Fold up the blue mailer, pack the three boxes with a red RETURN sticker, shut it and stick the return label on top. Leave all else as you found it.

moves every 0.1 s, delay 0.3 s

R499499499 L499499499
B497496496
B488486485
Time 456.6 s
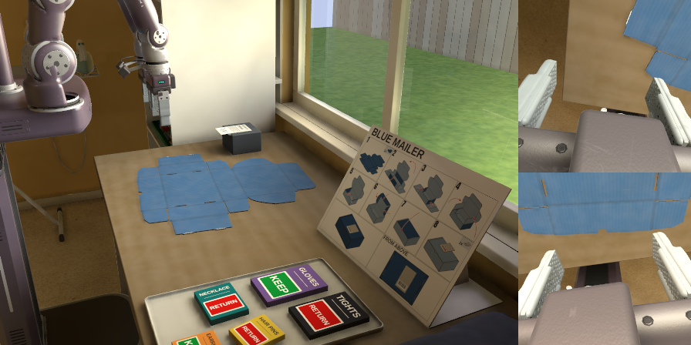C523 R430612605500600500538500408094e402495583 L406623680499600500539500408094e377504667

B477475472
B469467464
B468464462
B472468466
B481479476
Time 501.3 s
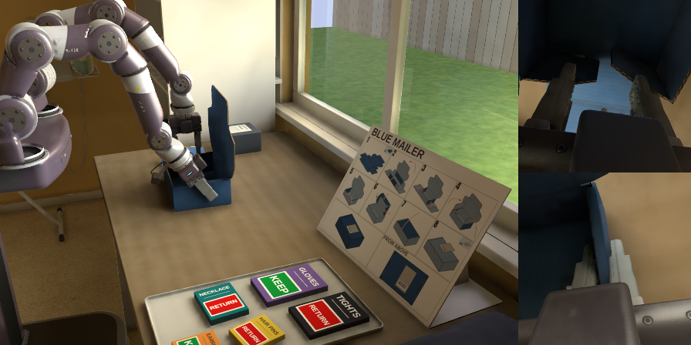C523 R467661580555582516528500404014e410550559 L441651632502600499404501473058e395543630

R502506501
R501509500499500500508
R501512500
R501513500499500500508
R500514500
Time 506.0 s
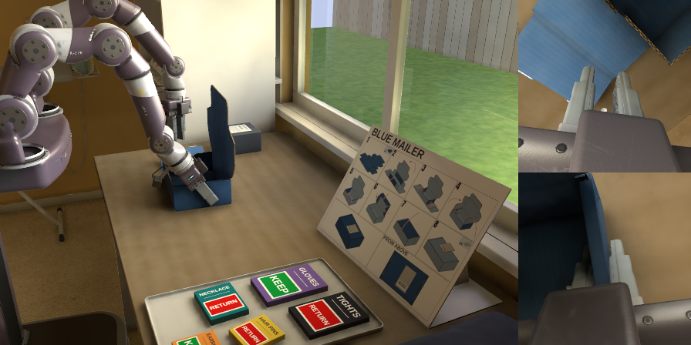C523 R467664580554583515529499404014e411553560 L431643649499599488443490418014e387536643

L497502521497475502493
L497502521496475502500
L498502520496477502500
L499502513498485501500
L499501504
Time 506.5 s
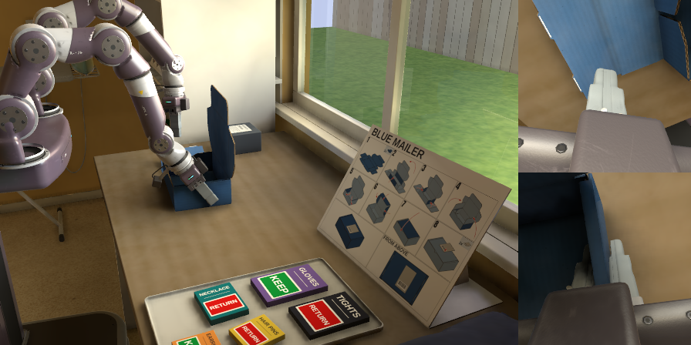C523 R467664580554583515529499404014e411553560 L429645661502598481488482403000e386538652

hold
hold
hold
hold
hold
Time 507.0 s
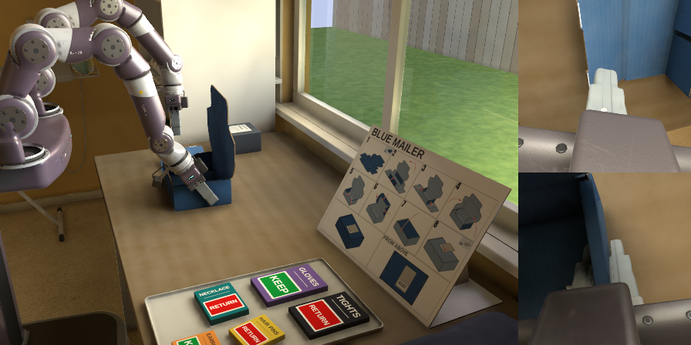C523 R467664580554583515529499404014e411553560 L428645665504598479506479402000e385539654

L499499500
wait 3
L497515517498490501500
L495530532497480502500
L496537527497482501500
L499536511497490500500
L502531495495495499500
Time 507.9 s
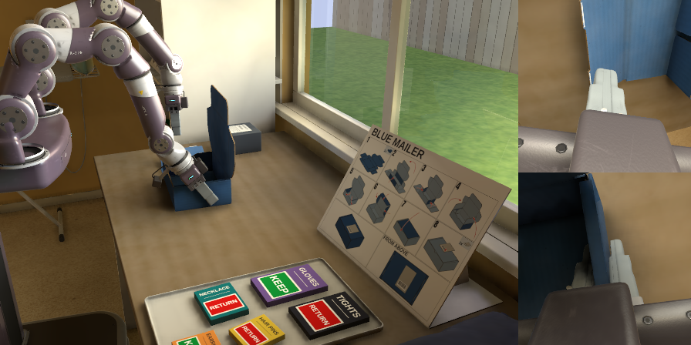C523 R467664580554583515529499404014e411553560 L427649670505597478515477404000e386544660

L504524483492498497500
L507514475489500496500
L508505471487500496500
L508499472489500496500
L506498471493500498500
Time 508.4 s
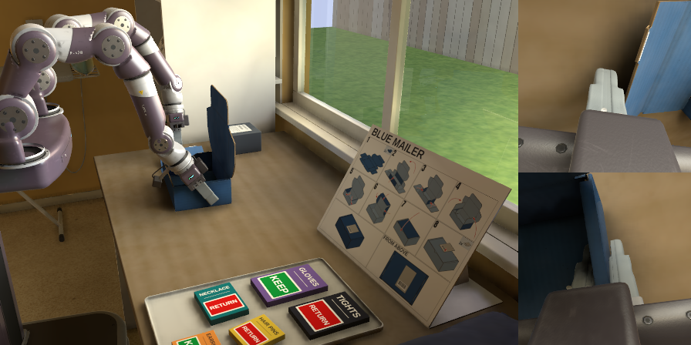C523 R467664581554583516529499404014e411553560 L428666671510594468528466410000e390557665

L505494474499500500500
L506482484504500501500
L503473489509500502500
L503470489513500504516
L504470484516500505500
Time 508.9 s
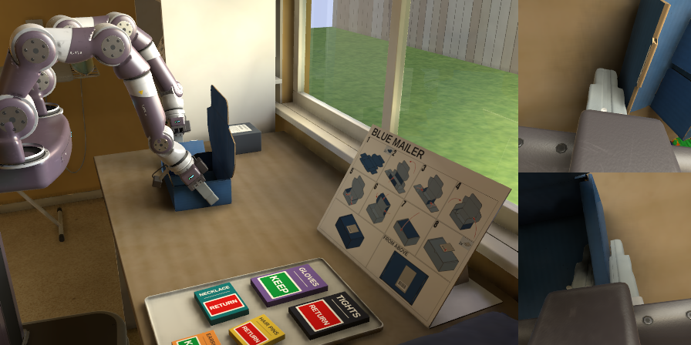C523 R467664580554583515529499404014e411553560 L432663659514589458526455415000e391554661

L507472478516500505540
L509480471510500503536
L510490466503500501527
L510499466497500499500
L510504469494500498500
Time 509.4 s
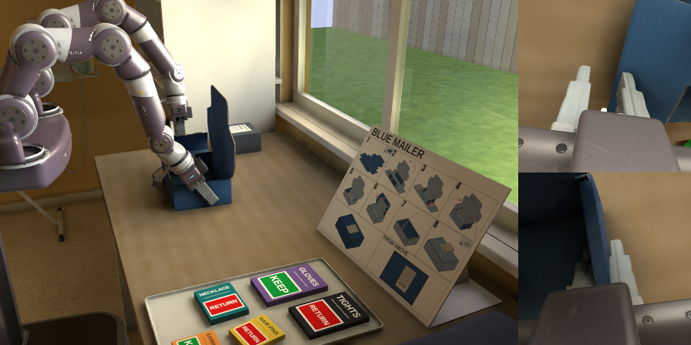C523 R467664580554583515529499404014e411553560 L434649652507597479529478407042e389540647

L508508473492501498500
L507511477493500497493
L506515485498500496500
L505517492503500494493
L507517497508499489500
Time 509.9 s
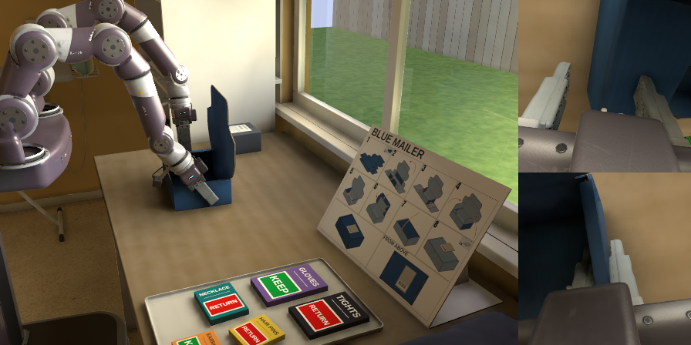C523 R467664580554583515529499404014e411553560 L440649634509596474528473408068e393541639

L510515502513499484495
L510513505517498482500
L509510507519496482491
L507508508519495483500
L507507509517495484492
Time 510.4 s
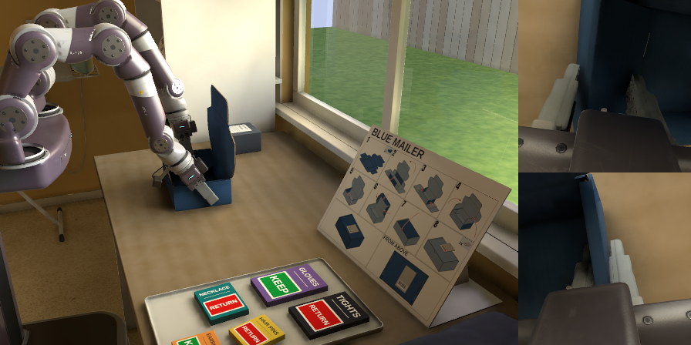C523 R467664580554583515529499404014e411553560 L443657631524596484525478406051e393544635

L506504510511496486500
L504502511506498489488
L503501509503499494500
L502500505501499498490
L501499503501500499476
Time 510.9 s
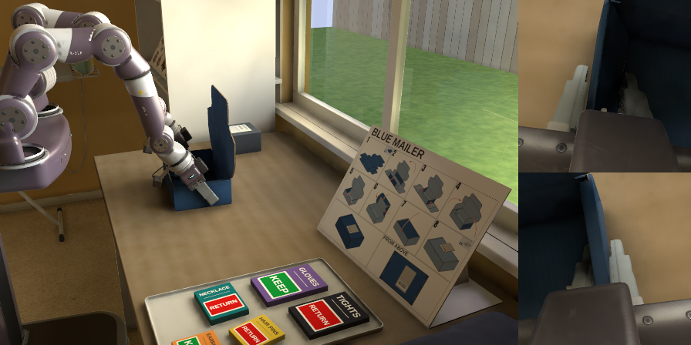C523 R467664581554583515528499404014e411553560 L447662636552584515529499404027e379556626

L501499502
L501499501501499500500
hold
hold
hold
